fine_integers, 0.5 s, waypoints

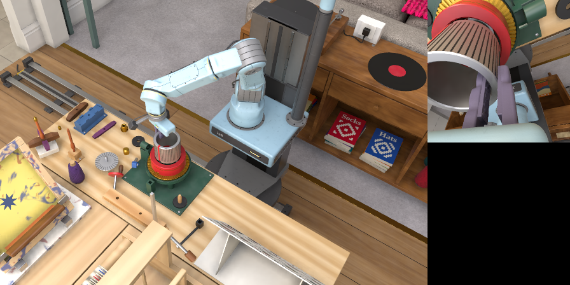R 481 -124 203, 1 2 -100, -21 -98 -2, 10. Base. Camera 1235 607 1423, -53 -35 -77, -59 81 4
48126,-12378,20343,-31064,3315,-126,1004,0,0,0

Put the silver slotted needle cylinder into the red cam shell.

48051,-12320,16512,-30974,3298,-141,0,0,-12,1
